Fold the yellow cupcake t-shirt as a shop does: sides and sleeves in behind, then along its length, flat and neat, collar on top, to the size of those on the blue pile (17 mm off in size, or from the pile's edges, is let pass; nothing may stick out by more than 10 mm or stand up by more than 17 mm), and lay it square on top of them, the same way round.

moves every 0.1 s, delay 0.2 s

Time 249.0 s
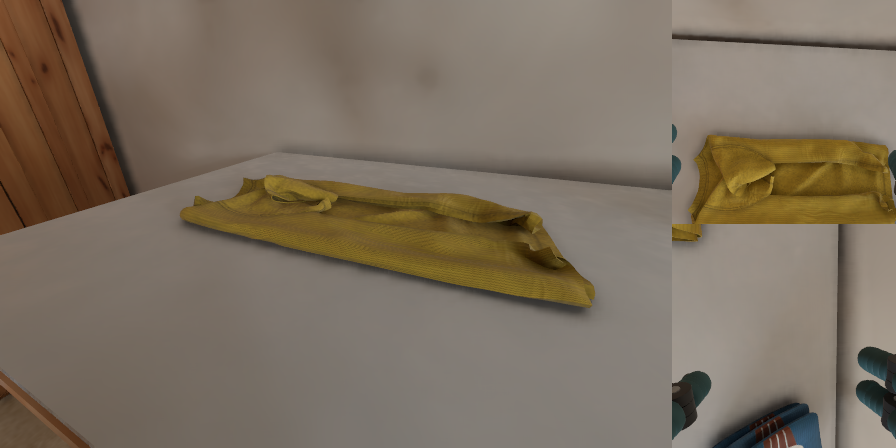C526 R589492312523582553534443575096t500443646i512556647m488556647e620426223 L505455341520587545591500459126t500576646i512426647m488426647e421418310 E524526

R544480496491498511500t500495500i500507500e504502484
R544481495491498512500t500498500i500502500m500502500
R542482494491498511500
R541484495492498511500
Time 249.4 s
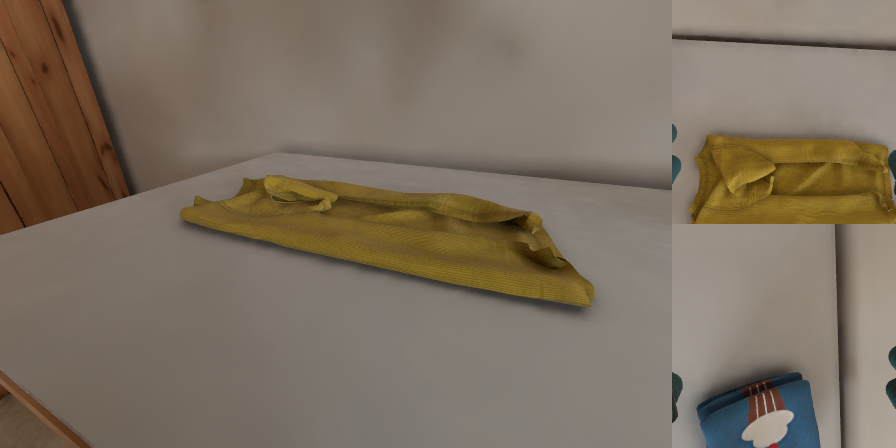C526 R608482310510589544539456581126t500426646i512574647m488574647e624428212 L505455341520587545591501459126t500576646i512426647m488426647e421418310 E524526

R540485496492498510500
R538487495493498509500
R535489495494498508500
R534490495494499508500
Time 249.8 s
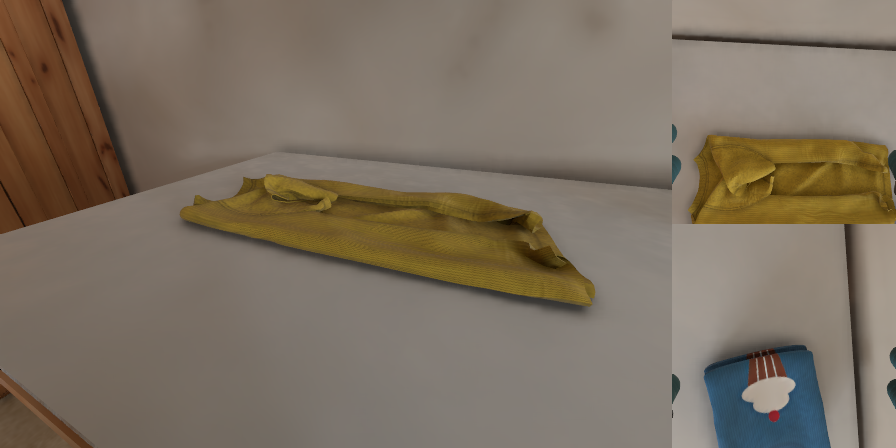C526 R626475307493594532543474586126t500425645i512574647m488574647e624430214 L505455341520587545591501459126t500576646i512426647m488426647e421418310 E524526

R530492496494499507500e491500528
R525494497495499505500
R515495498498500503500
R505499499
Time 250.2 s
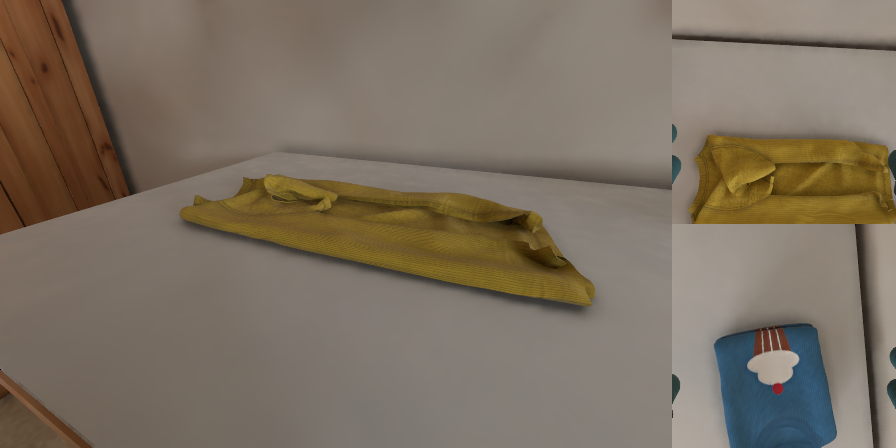C526 R640471305480595523543488589126t500425645i512574647m488574647e622431224 L505455341520587545591501459126t500576646i512426647m488426647e421418310 E524526

hold
R500500500500500499500
R499501501t500504500i500496500m500496500 L499502500t500495500i500505500m500504500
R491503502t500512500i500488500m500488500 L494510500t500487500i500512500m500512500
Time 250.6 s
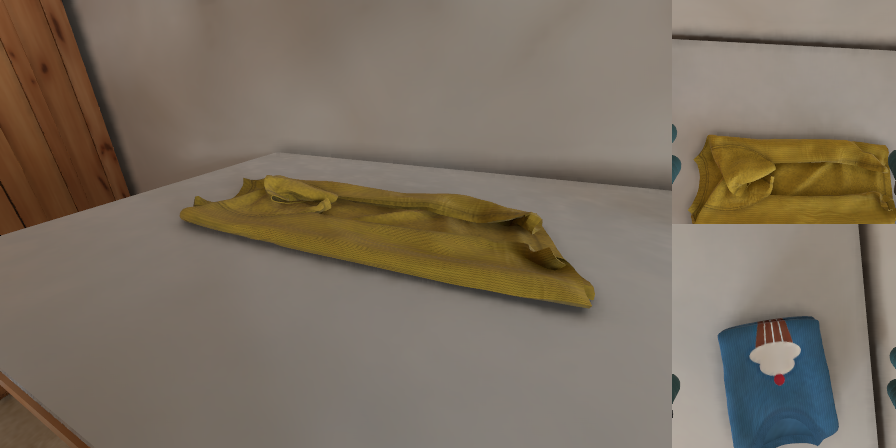C526 R643470304477595521543491590126t500425645i512574647m488574647e620432229 L505455341520587545591501459126t500576646i512426647m488426647e421418310 E524526

R482506502t500512500 L487519499i500511500m500512500
R476508503t500510499i500490499m500490499 L483525497t500490499i500510499m500511499
R472510504t500507499i500490499m500490499 L481528497t500493499i500510499m500511499
R470512504t500506500i500489500m500489500 L480531498t500494500i500511500m500511500
